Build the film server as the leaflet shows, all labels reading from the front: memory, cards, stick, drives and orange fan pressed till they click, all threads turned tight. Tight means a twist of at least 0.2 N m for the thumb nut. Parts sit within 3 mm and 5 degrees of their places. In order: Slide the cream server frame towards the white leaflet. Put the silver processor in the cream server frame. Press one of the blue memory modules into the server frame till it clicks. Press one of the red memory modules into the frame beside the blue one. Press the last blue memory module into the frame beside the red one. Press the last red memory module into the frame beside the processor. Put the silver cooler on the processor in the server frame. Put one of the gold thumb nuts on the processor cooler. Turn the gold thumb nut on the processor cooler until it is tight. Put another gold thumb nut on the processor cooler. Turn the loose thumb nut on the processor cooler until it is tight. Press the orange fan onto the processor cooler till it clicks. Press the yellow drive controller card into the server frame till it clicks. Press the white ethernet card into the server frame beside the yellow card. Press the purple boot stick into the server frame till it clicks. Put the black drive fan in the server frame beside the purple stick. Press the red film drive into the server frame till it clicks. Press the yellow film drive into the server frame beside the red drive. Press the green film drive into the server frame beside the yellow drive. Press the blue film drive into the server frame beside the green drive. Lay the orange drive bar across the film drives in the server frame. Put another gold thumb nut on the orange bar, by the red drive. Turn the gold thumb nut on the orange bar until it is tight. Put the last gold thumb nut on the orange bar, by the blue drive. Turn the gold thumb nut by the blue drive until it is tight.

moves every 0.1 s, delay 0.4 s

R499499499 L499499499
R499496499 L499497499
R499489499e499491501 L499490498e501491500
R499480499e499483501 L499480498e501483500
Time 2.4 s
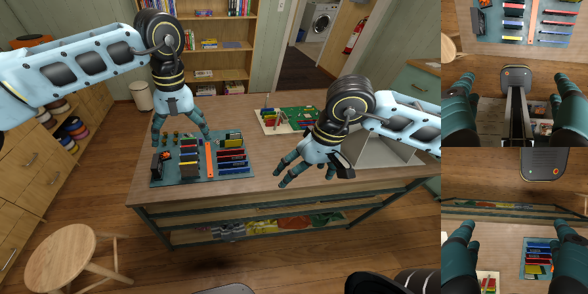C546 R556593314500600500402500482112t519434631i519566631m481566631r481434631e620550273 L476573331500600500598500518112t519566631i519434631m481434631r481566631e418531283 E489546

R499473498e499476501 L499473498e501476500
R499472498e499475501 L499471498e501475501
R499475498e500474501 L499475498e500475501
R499484499e500479500 L499484499e500481501
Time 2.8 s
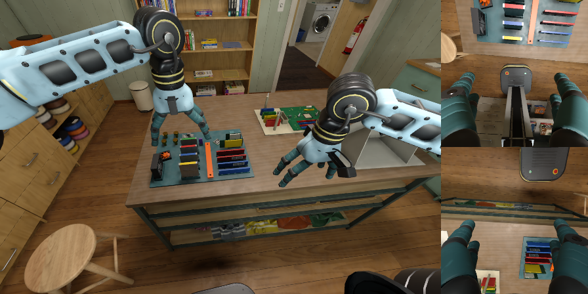C546 R556592314500600500402500482112t519434631i519566631m481566631r481434631e620550273 L476572331500600500598500518112t519566631i519434631m481434631r481566631e418530283 E489546

hold
R500497499
hold
hold
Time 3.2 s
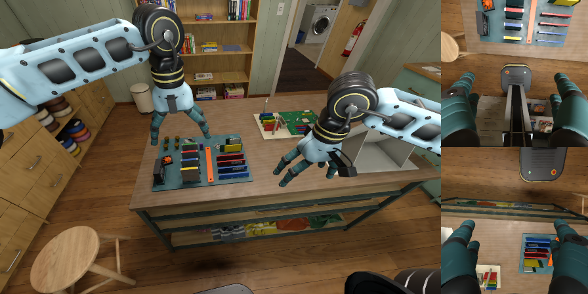C546 R556593314500600500402500482112t519434631i519566631m481566631r481434631e620550274 L476573331500600500598500518112t519566631i519434631m481434631r481566631e418531283 E489546

hold
R511499504500506500500t500508500i500492500m500492500r500508500 L487504489
R525499511500512500500t500512500i500488500m500488500r500512500 L475510479
R541499518500520500500t500511500i500489500m500489500r500511500 L462516470
R552499522501525499500t500511499i500490499m500490499r500510499 L456519465
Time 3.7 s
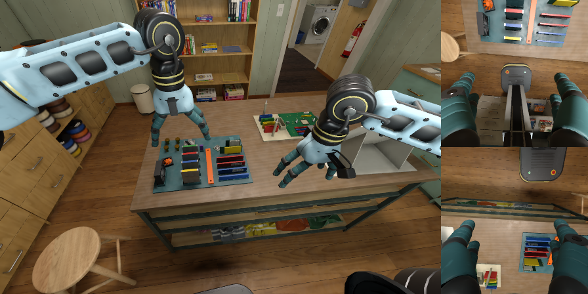C546 R556593314500600500402500482112t519434631i519566631m481566631r481434631e620550273 L476573331500600500598500518112t519566631i519434631m481434631r481566631e418531283 E489546

R558499525501528499500t500511500i500489500m500489500r500511500 L453520463
R558499525500528499500t500511500i500489500m500489500r500511500 L453521462
R551499522500524499500t500512500i500488500m500488500r500512500 L453521462
R540499517500519499500t500512500i500489500m500489500r500511500 L453522462
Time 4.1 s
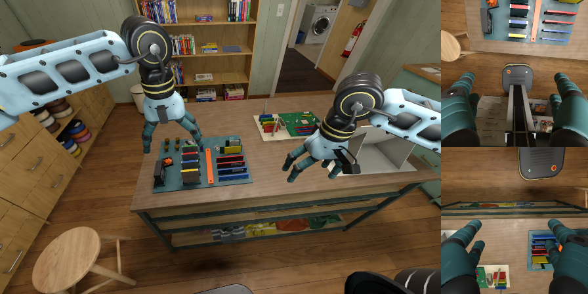C546 R565593318499600500400499497092t519446631i519554632m481554632r481446632e623551267 L468577325500600500598500518112t519566631i519434631m481434631r481566631e405533277 E489546

R525499510501512499500t500512500i500489500m500489500r500511500 L452521462
Rt500510500i500489500m500489500r500511500 L452521462
Rt500505500i500490500m500490500r500510500 L452521462e469514447
Rt500503500i500495500m500495500r500505500 L452521462
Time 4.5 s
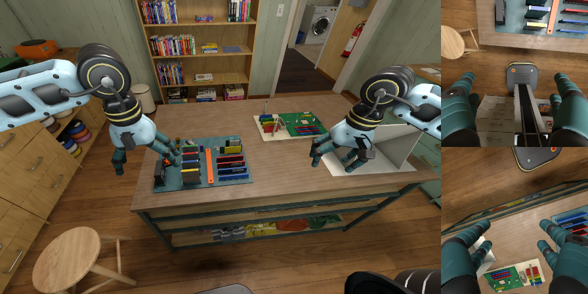C546 R584593326499600499404499527064t519461631i519541631m481541631r481459631e624552263 L452584313500600501598499518112t519566631i519434631m481434631r481566631e390539265 E489546

Rt500505499i500494499m500494499r500506499 L453521462
Rt500514496i500481494m500481494r500519494 L453521463
Rt500499500i500499500m500499500r500501500 L453521463
Rt500495501 L453521463
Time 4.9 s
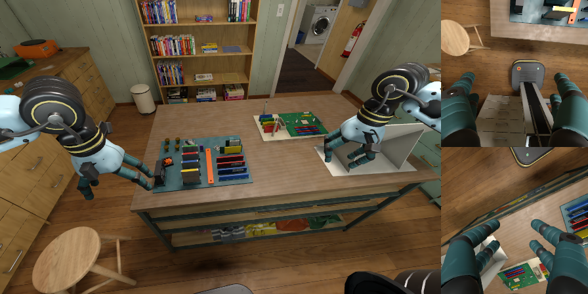C546 R589593329499600500406500534042t519472631i519529631m481529631r481471632e624552262 L437591301500600501598499518112t519566631i519434631m481434631r481566631e379544247 E489546

L453521462
L454521463
L458519466
L465516471
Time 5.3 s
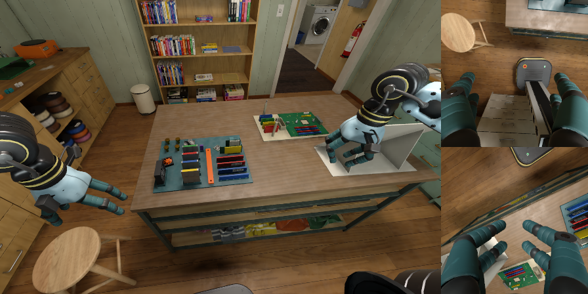C546 R589593329500600500406500534027t519478630i519521630m481521630r481479630e625552262 L421598289501600500598499518112t519566631i519434631m481434631r481566631e374551226 E489546

L477510480500500501500
hold
L496502496
hold
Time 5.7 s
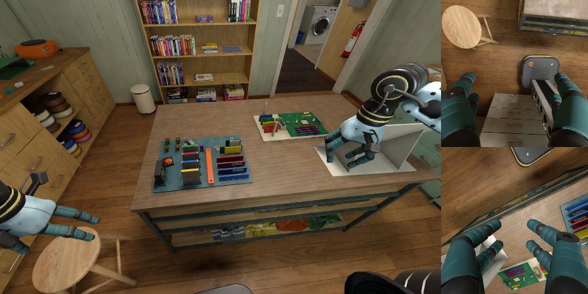C546 R589593329500600500406500534037t519473631i519526631m481526631r481473631e625552263 L406605278501600500598499518112t519566631i519434631m481434631r481566631e376555206 E489546

R500500499
hold
L500499499
hold
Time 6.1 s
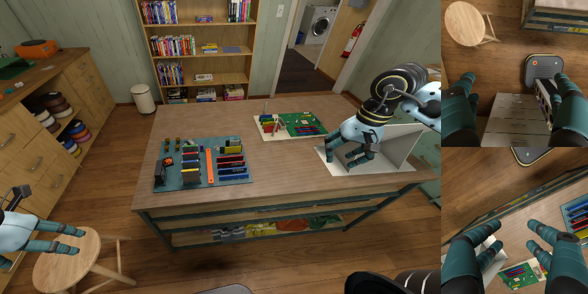C546 R589593329500600500406500534037t519473631i519527631m481527631r481473631e624552263 L402607274500600500598500518112t519566631i519434631m481434631r481566631e377556202 E489546

R500499498 L500498499
hold
hold
hold
hold
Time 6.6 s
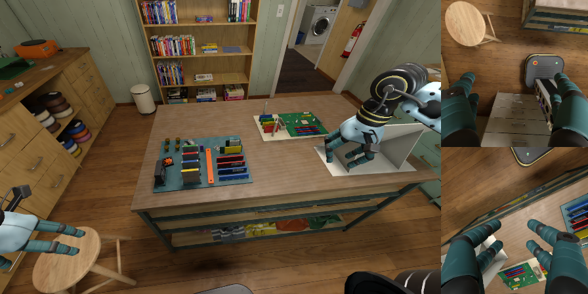C546 R588593329500600500406500534037t519473631i519527631m481527631r481473631e625552263 L402607274500600500598500518112t519566631i519434631m481434631r481566631e377556202 E489546

B499497504
L500500499 B497492511
B494486519
B492480527
B490475535
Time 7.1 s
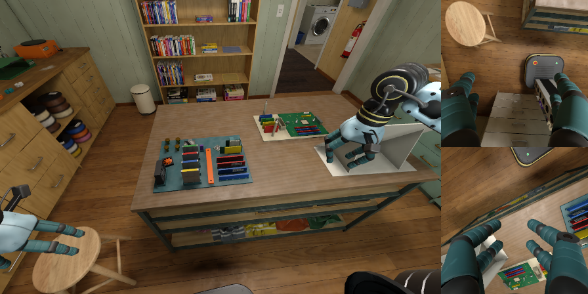C546 R588593329500600500406500534037t519473631i519527631m481527631r481473631e625552263 L402607274500600500598500518112t519566631i519434631m481434631r481566631e377556202 E489546

B488469542
B487464548
B486459555
B484455561
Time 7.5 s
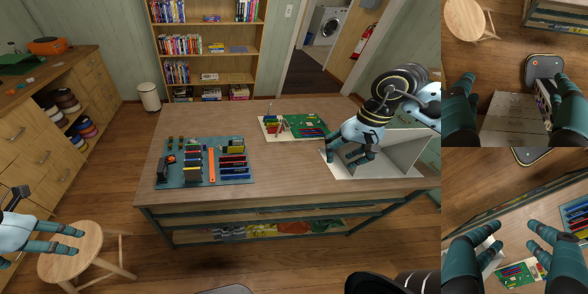C546 R589593328500600500406500534037t519473631i519527631m481527631r481473631e626552264 L402607274500600500598500518112t519566631i519434631m481434631r481566631e379556199 E490546

B482452566
B482448571
B481445575
B480442578
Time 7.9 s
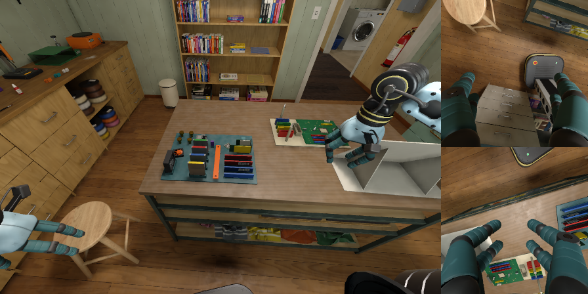C546 R589593329500600500406500534037t519473631i519527631m481527631r481473631e627552265 L402607274500600500598500518112t519566631i519434631m481434631r481566631e380556198 E490546

B480440581
B480438583
B479438584
B479438584
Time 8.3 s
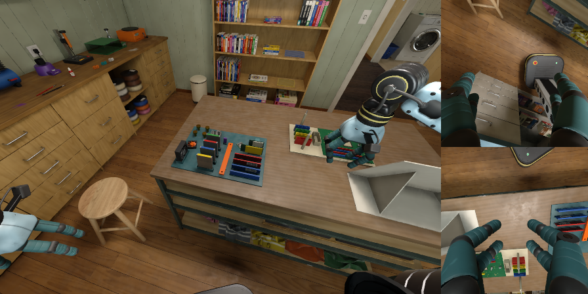C546 R589593329500600500406500534037t519473631i519527631m481527631r481473631e627552266 L402607274500600500598500518112t519566631i519434631m481434631r481566631e381556198 E490546

B479438584
B480439582
B480440580
B481442578
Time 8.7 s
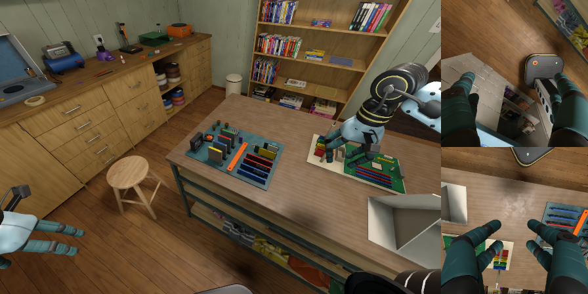C546 R588593329500600500406500534037t519473631i519527631m481527631r481473631e626552266 L402607274500600500598500518112t519566631i519434631m481434631r481566631e381556198 E489546

B481445575
B482449570
B483452565
B484456560
